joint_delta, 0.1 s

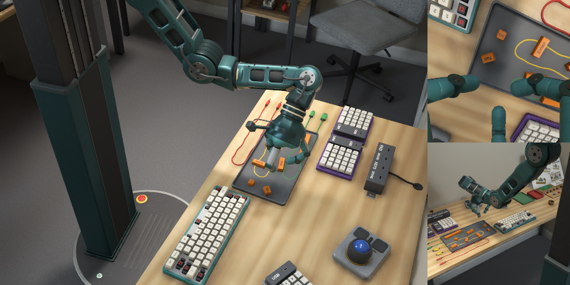R joints -2 30 67 -41 -109 -84, 508 -56 901, -7 -1 -100, 27 96 -3, 40, tips 0 -35 141, 21 12 136, -21 12 136. Torso joints 779. Base. Camera 602 -924 1784, -22 69 -69, 95 30 0

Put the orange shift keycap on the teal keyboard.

R455464533500544485491t500509496i499499500m501499500 B500500500
